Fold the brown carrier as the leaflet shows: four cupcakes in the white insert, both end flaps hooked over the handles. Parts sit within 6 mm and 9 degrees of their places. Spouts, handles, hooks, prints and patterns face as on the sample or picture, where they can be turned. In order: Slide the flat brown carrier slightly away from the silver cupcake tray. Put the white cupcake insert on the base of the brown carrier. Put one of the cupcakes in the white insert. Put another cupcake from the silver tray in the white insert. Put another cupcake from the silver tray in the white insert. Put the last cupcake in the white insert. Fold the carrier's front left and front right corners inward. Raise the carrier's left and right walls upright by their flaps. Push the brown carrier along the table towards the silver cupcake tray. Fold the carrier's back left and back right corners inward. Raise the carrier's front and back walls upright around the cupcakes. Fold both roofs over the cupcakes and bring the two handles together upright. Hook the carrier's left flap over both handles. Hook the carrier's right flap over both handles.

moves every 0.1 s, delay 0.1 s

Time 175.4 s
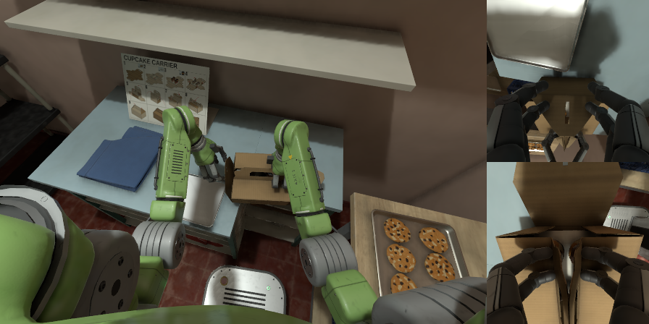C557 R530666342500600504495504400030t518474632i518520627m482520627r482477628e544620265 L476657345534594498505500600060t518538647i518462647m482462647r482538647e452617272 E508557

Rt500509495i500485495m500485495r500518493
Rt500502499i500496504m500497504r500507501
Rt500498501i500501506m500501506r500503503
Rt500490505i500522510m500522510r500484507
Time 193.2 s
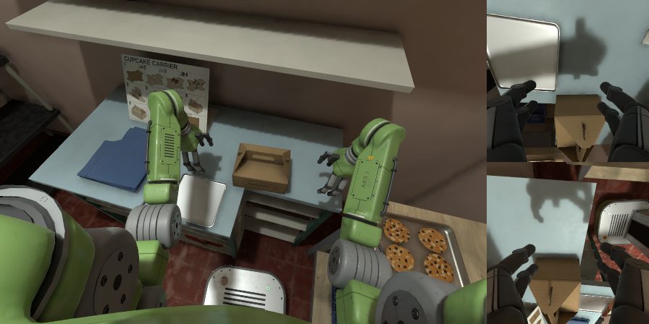C557 R570655336481598510482507402099t518443646i518558646m482558646r482442647e557617260 L459653356522598503517494598099t518558647i518443647m482442647r482558647e449611280 E508557

hold
hold
hold
hold
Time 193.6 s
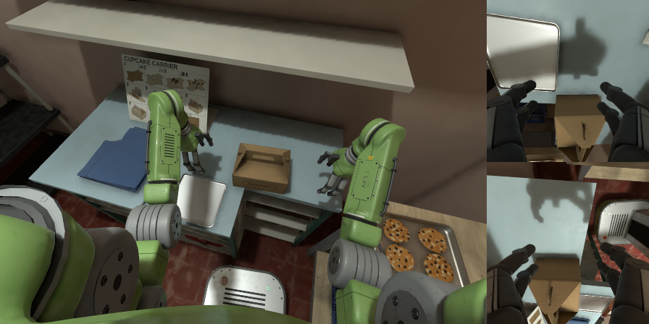C557 R570655336481598510482507402099t518443646i518558646m482558646r482442647e557617260 L459653356522598503517494598099t518558647i518443647m482442647r482558647e449611280 E508557

done
